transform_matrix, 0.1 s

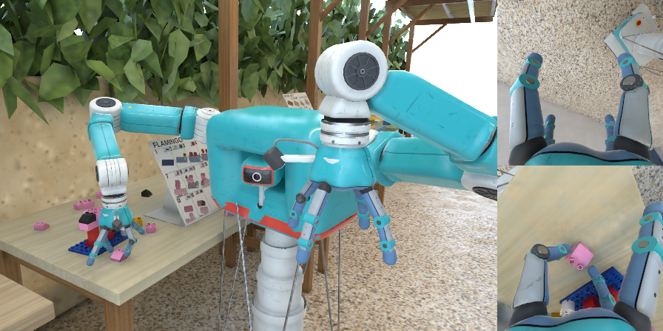R 420 -207 25, -1 0 -100, 38 -93 0, 39, tips 0 -26 123, 96 0 109, 0 26 123, -96 0 108. L 403 432 274, 0 0 -100, 0 -100 0, 126, tips 0 73 123, 73 0 123, 0 -73 123, -73 0 123. Base. Camera 811 675 482, -68 -69 -24, -71 70 1
right matrix: 0.926 0.377 -0.006 0.420 0.377 -0.926 0.001 -0.207 -0.005 -0.003 -1.000 0.025; gripper: 0.039; thumb: 0.000 -0.026 0.123; index: 0.096 0.000 0.109; middle: 0.000 0.026 0.123; ring: -0.096 0.000 0.108
left matrix: 1.000 -0.001 -0.003 0.403 -0.001 -1.000 0.000 0.432 -0.003 0.000 -1.000 0.274; gripper: 0.126; thumb: 0.000 0.073 0.123; index: 0.073 0.000 0.123; middle: 0.000 -0.073 0.123; ring: -0.073 0.000 0.123
base: 0.000 0.000 0.000

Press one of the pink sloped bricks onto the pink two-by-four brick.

right matrix: 0.926 0.377 -0.004 0.420 0.377 -0.926 0.002 -0.207 -0.003 -0.003 -1.000 0.020; gripper: 0.030; thumb: 0.000 -0.021 0.123; index: 0.096 0.000 0.108; middle: 0.000 0.021 0.123; ring: -0.095 0.000 0.109
left matrix: 1.000 -0.001 -0.004 0.403 -0.001 -1.000 0.000 0.432 -0.004 0.000 -1.000 0.274
